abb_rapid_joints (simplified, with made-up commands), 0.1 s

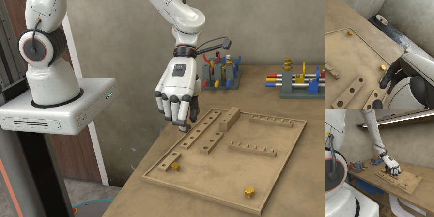R joints -14 22 121 -61 67 118, 512 -22 65, 0 2 -100, -4 -100 -2, 16, tips 24 40 155, 24 93 156, 9 61 105, -14 57 94, -31 55 85. Torso joints 546. Base. Camera 798 -847 541, -36 83 -42, 93 34 -13
MoveAbsJ [-13.9,21.8,120.7,-60.6,67.1,117.6], v10, fine, tool0;
g_MoveTo 16.0;
Set_thumb [23.9,39.9,154.9];
Set_index [24.2,93.0,156.4];
Set_middle [9.1,61.4,105.4];
Set_ring [-14.2,57.0,94.0];
Set_little [-30.6,55.1,84.6];
Set_torso [545.8];
Set_base [0.0,0.0,0.0];

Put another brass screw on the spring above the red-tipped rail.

MoveAbsJ [-7.8,22.1,122.0,-62.9,64.1,118.0], v300, fine, tool0;
g_MoveTo 15.9;
Set_thumb [23.4,39.5,154.9];
Set_index [24.8,93.0,157.1];
Set_middle [8.8,61.7,105.1];
Set_ring [-14.3,56.5,93.4];
Set_little [-30.2,55.1,84.7];
Set_base [0.2,0.1,0.0];
